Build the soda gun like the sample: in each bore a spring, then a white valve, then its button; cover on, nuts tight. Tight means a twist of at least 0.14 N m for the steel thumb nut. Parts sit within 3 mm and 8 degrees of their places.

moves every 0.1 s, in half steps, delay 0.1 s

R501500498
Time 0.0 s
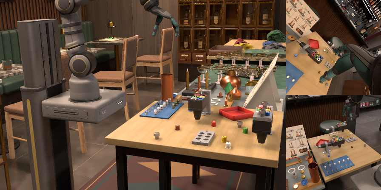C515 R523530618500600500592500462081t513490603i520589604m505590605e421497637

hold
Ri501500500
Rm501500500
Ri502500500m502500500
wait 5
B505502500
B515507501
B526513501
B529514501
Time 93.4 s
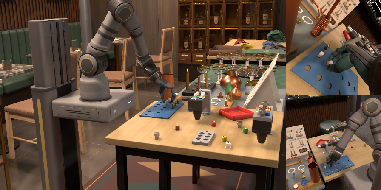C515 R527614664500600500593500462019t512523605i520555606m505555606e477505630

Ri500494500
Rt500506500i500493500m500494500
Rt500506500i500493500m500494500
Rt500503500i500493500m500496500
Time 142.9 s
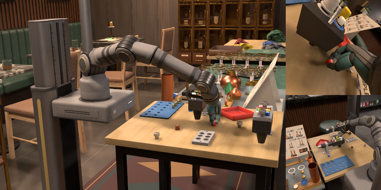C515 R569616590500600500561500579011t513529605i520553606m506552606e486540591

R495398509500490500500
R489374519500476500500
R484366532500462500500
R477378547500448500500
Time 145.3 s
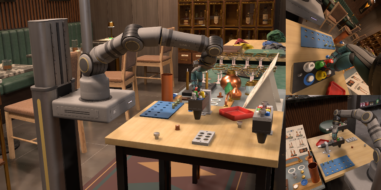C515 R556588616500600501465499594011t513528605i520553605m505552605e491532601

Rt500501500i500499500m500499500
Rt500499500i500501500m500501500
Rt500499500m500502500
Rt500498500i500502500m500502500
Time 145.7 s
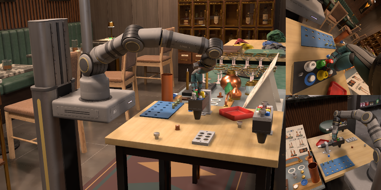C515 R556590616500600501465499594013t513527605i520554606m505552606e491533601

Rt500498500i500503500m500503500
Rt500497500i500504500m500503500
Rt500496500i500501500m500502500
hold
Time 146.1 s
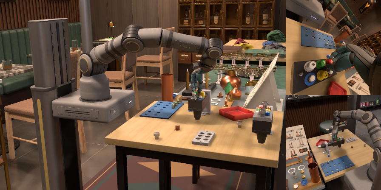C515 R556590616500600501465499594020t512523605i520557606m505556606e491533601

Rt500499500
Ri500499500
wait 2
R498480499
R493464491497500501500
R475460464497504501500
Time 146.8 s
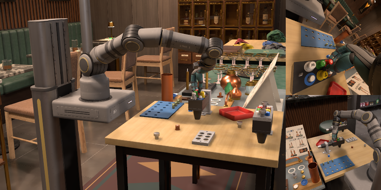C515 R556587615500600500465500594020t512523605i520556605m505556606e491532601

R450476431500508500500t500499500i500501500m500501500
R426506401500512500500t500497500i500503500m500503500
R415534388500514500500
R413562387500514500500
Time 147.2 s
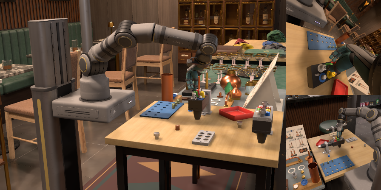C515 R546586602500600500470500595024t512521605i520558606m505558606e482527595

R418582391500512500500
R431596408500510500500
R444604425500508500500
R465594454
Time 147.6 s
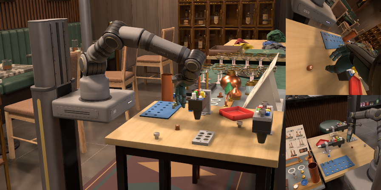C515 R534601586500600500477500597026t512520605i520559606m505559606e474529588

R479576472
R493546489499502502500
R498522496
R500506500
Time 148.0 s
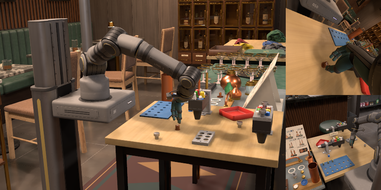C515 R532611582500600500478500598026t512520605i520559606m505559606e475534585

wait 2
R500508500
R500518500
R500526500
R500526500
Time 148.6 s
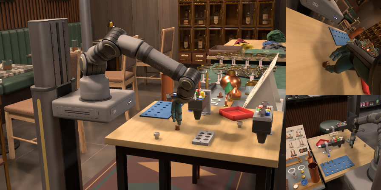C515 R532613582500600500478500598026t512520605i520559606m505559606e475535585

R500522500
R500516500
hold
hold
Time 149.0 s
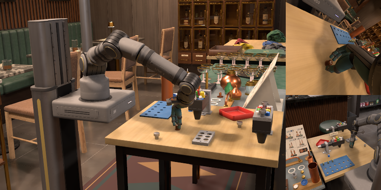C515 R532617582500600500478500598026t512520605i520559606m505559606e476536584

hold
Rt500508500i500494500m500494500
hold
Rt500508500i500494500m500494500
Rt500507499i500494499m500494499
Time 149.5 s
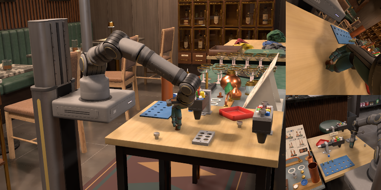C515 R532617582500600500478500598015t512526605i520554606m505554606e476536584

Ri500494500m500494500
Ri500498499m500498499
Rt501507498
hold
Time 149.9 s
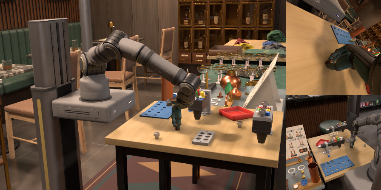C515 R532617582500600500478500598011t512527605i520551606m505551606e476536584

Rm500498499
Ri499497500
hold
hold
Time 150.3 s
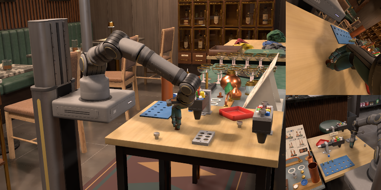C515 R532617582500600500478500598011t513529605i520553606m505553606e476536584

R500480500
R502458501501502498500e486482501
R506426506501514498500
R510406511500528500500
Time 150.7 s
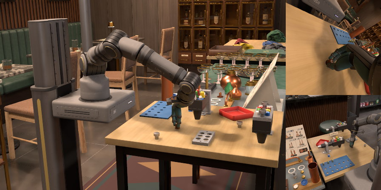C515 R532613582500600500479500598011t513529605i520552606m505553606e474534585

R518402517500546500500
R522408522500560500500
R524426526500568500500
R526438527502572501500
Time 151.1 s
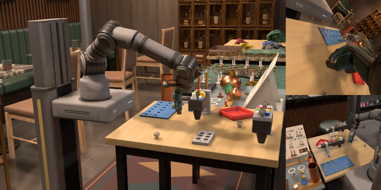C515 R535598585500600499505501600011t513529605i520552606m505553606e468523588

R528452528502572501500
R528460528503572499500
R527466525501572498500
R527470525500572500500
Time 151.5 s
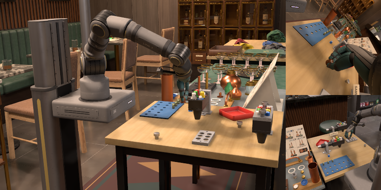C515 R539590590500600500544500590011t513529605i520552606m505553606e462514594

R527474525500572500500t500504499i499496499
R528478528500572500500
R526480527500570500500
R526482527500570500500
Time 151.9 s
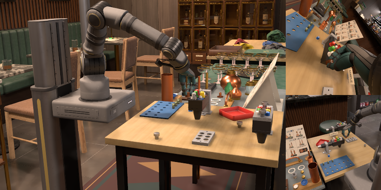C515 R544585594500600500577500564011t513528605i520552606m505552606e459506604

R527484525500570500500
R529486526501572498500
R528490528500572500500
R526492527500572500500
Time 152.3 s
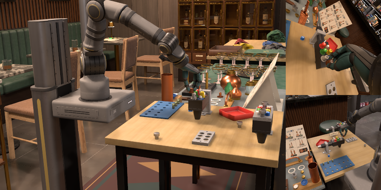C515 R548583599500600500596500528011t513528605i520552606m505552606e458501615

R526492527500572500500
R527494525500572500500
R528494528500572500500
R530496527500572500500
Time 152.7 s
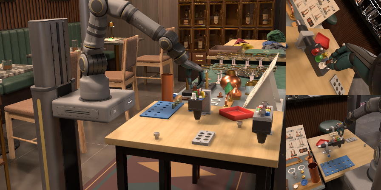C515 R552582603499600500599501488011t513528605i520552606m505552606e460499625

R529498529499572497500
R529500526498572499500
R529502526498574499500
R530504524498574499500
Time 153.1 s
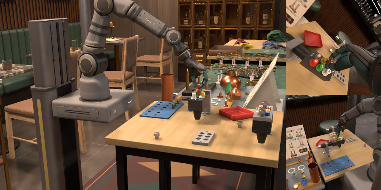C515 R557582608499600501586501450011t513528605i520552606m505552606e465499631

R528510523499570497500
R525514521499562497500
R518520517498548499500
R512524512498532499500
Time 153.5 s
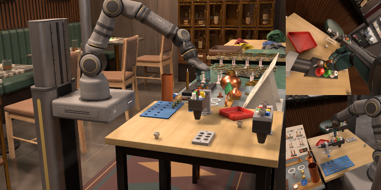C515 R561584612500600500561500421011t513528605i520552606m505552606e473502634

R506520506498518499500
hold
hold
hold
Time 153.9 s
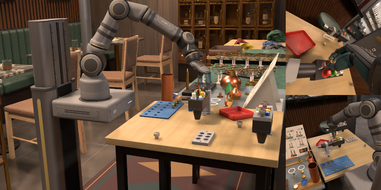C515 R562587613500600499552499414011t513528605i520552606m505552606e476504635

hold
R500500500502496501500
R502502501502494501500
R502506501
R500510500500496500500
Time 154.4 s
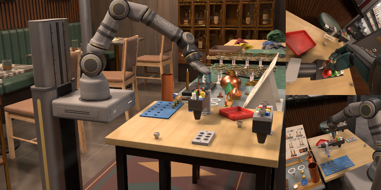C515 R562587614500600500554500416011t513528605i520552606m505552606e476504635

R500512500
R498512499t500504499i500498499m500498499
R499510497t500501500i500499500m500499500
R499506497t500499500i500501500m500501500
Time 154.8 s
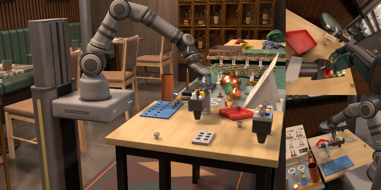C515 R562589614500600500555500416012t512528605i520552606m505552606e477504635

Rt500499500i500501500m500502500
Rt500498500i500502500m500502500
Rt500498500i500503500m500503500
Rt500496500i500505500m500504500
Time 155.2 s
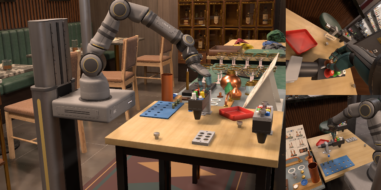C515 R562589614500600500555500416016t512526605i520554606m505555606e477504635

Ri500502500m500502500
Rt500498499m500500499
Ri500499499
Rm500499500
hold
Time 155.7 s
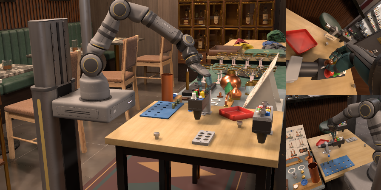C515 R562589614500600500555500416020t512523604i520556605m505556605e477504635

hold
R500480500
R496462507502506501500
R489456531502522501500
R479470560502542501500t500497500i500503500m500503500
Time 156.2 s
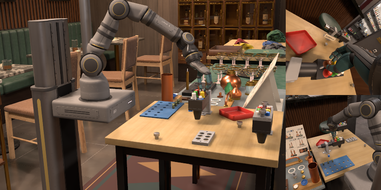C515 R562585615500600500552500414020t512523604i520556605m505556605e475503635

R472496588500560500500
R466520601500570500500
R464552604500572500500
R465580600499570502500
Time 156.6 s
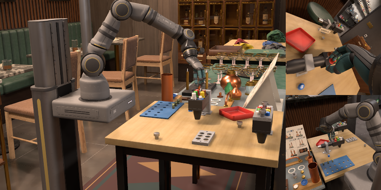C515 R557586630500600501518501402026t512520604i520559605m505559606e479506641

R472606583499558502500e568558538
R479618560499544502500
R487608534500526500500
R493586517
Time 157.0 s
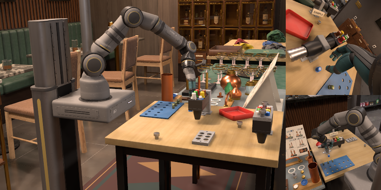C515 R553605642500600500489500401026t512520604i520559605m505559606e490516647

R497552505
hold
hold
hold
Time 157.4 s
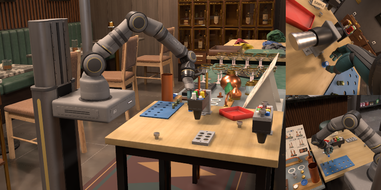C515 R552611643500600500488500401026t512520604i520559605m505559606e493519648

hold
R501508498
R501518498
R501526498
R498526499
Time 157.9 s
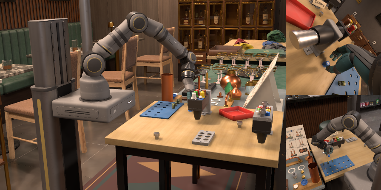C515 R552614643500600500488500401026t512520604i520559605m505559606e494520649

R498520499
R498514499
R499508497
hold
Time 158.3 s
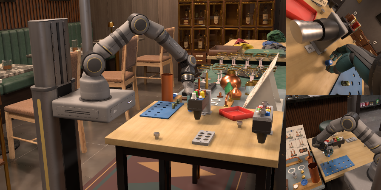C515 R552617643500600500488500401026t512520604i520559605m505559606e495521649

hold
Rt501503500i500498500m500497500
Rt501505500i500496500m500494500
hold
Rt500504500i500496500m500494499
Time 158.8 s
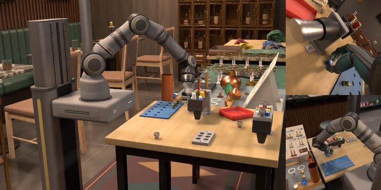C515 R552617643500600500488500401020t513523604i520556605m505555606e495521649

Rt500504500i500496500m500494499
Ri500496500m500495500
Rt500499500i500496500m500500501
Ri500496500m500501500
